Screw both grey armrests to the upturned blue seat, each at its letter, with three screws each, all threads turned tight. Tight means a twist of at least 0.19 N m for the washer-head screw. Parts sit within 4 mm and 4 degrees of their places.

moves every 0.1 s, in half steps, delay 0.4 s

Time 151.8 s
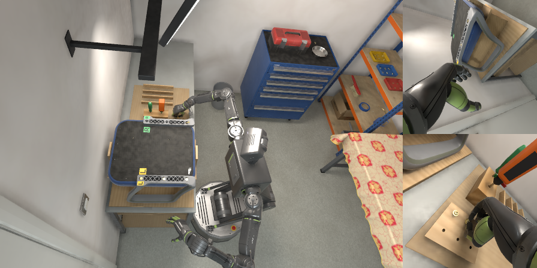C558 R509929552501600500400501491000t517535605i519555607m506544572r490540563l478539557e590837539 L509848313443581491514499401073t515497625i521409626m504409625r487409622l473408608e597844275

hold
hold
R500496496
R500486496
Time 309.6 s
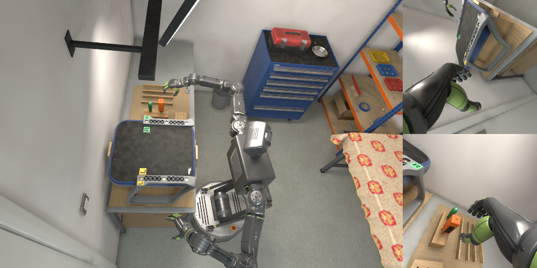C558 R492855549474597499404475514058t515510624i521583625m504583625r487584621l472586609e601821540 L509832313443581491514499401073t515497625i521409626m504409625r487409622l473408608e596830275

hold
hold
hold
hold
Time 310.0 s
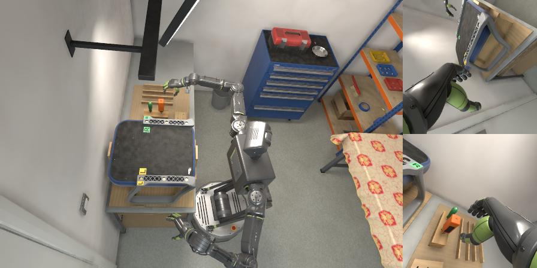C558 R492855550474597499404475514058t515510624i521583625m504583625r487584621l472586609e602821540 L509832313443581491514499401073t515497625i521409626m504409625r487409622l473408608e596830275

done
